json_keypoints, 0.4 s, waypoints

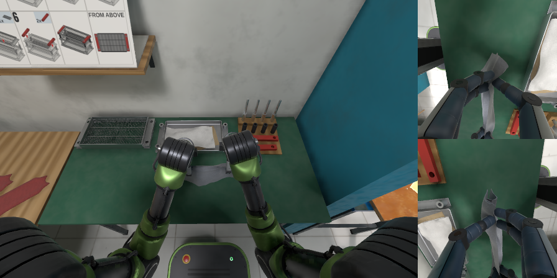R 429 -79 950, 0 -1 -100, -100 1 0, 0, tips 0 5 142, 12 20 146, -12 22 146. L 409 80 946, -1 -1 -100, 100 -1 -1, 0, tips 0 16 143, 12 4 144, -12 -2 142. Base. Head 0 55. Camera 105 3 1573, 57 0 -82, 0 -100 0
{"right": {"points": [429.3, -78.0, 1069.8, 438.9, -79.0, 949.7, 418.9, -78.8, 949.8], "thumb": [0.0, 4.8, 141.8], "index": [11.5, 20.1, 145.8], "middle": [-11.5, 21.6, 145.5]}, "left": {"points": [409.3, 80.7, 1066.3, 418.5, 79.9, 946.3, 398.5, 80.1, 946.4], "thumb": [0.0, 15.7, 142.8], "index": [11.5, 3.7, 144.1], "middle": [-11.5, -1.6, 142.2]}, "base": [0.0, 0.0, 0.000], "head": [-0.001, 0.959]}

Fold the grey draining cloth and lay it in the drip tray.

{"right": {"points": [429.0, -78.9, 1069.8, 438.5, -79.7, 949.8, 418.5, -79.5, 949.9], "thumb": [0.0, 19.6, 132.4], "index": [11.5, 3.8, 140.3], "middle": [-11.5, 8.4, 141.0]}, "left": {"points": [409.1, 80.9, 1066.3, 418.3, 80.0, 946.3, 398.3, 80.1, 946.4], "thumb": [0.0, 0.1, 135.5], "index": [11.5, 17.1, 137.6], "middle": [-11.5, 4.4, 139.1]}, "base": [-0.8, 72.3, -0.003]}
